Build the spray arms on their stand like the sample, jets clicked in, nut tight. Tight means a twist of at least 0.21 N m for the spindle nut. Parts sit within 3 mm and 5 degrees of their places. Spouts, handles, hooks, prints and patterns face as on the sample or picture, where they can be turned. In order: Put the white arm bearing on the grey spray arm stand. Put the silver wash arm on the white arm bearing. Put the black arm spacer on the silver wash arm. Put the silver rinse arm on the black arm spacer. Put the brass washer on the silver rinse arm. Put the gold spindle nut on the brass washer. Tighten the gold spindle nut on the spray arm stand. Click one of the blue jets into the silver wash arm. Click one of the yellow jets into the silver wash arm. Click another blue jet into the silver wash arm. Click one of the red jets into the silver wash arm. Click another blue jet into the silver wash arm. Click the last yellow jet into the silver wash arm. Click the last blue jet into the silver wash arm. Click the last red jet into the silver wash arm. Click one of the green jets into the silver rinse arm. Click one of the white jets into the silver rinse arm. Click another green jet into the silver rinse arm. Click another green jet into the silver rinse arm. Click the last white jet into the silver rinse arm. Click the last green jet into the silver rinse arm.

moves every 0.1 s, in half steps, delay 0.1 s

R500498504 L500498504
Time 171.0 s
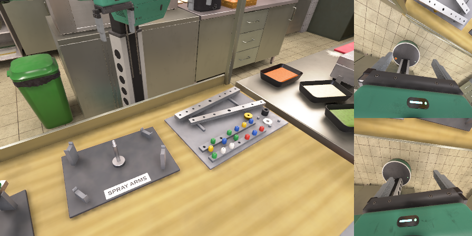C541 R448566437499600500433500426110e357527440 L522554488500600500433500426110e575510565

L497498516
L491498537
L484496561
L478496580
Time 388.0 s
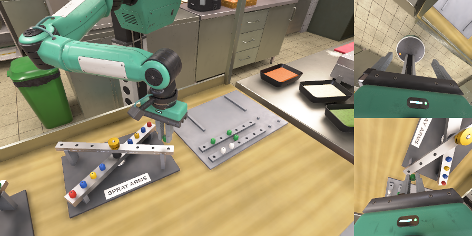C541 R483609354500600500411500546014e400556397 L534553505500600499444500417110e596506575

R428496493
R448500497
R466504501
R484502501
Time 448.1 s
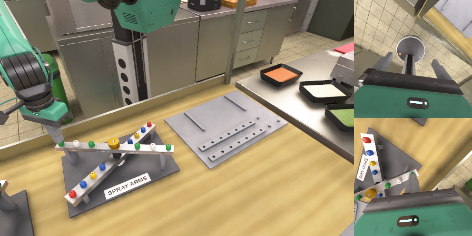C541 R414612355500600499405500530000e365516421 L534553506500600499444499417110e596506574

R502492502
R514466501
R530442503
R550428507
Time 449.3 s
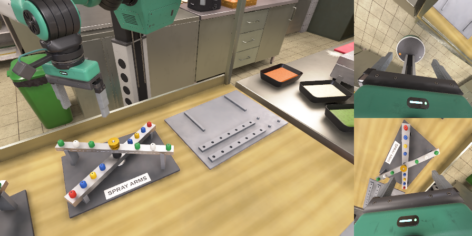C541 R443583354500600500404500529109e371525413 L534553505500600499444500417110e596506575

R504498502
hold
hold
hold
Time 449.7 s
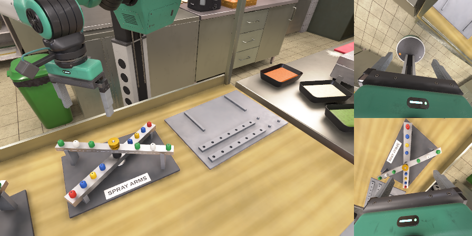C541 R444583354500600500404500529109e371525413 L534553505500600499444500417110e596506575

hold
hold
hold
hold
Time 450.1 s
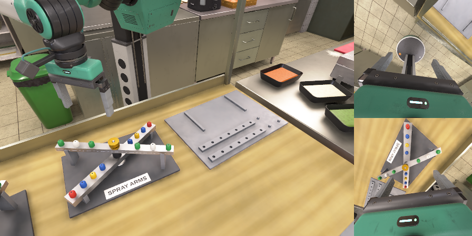C541 R444583354500600500404500529109e371525413 L534553505500600499444500417110e596506575

hold
hold
hold
hold
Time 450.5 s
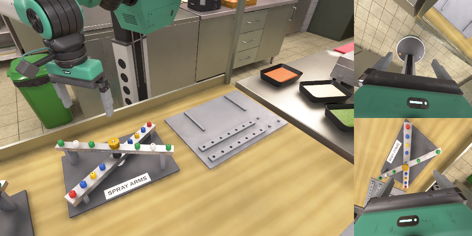C541 R444583354500600500404500529109e371525413 L534553505500600499444500417110e596506575

done
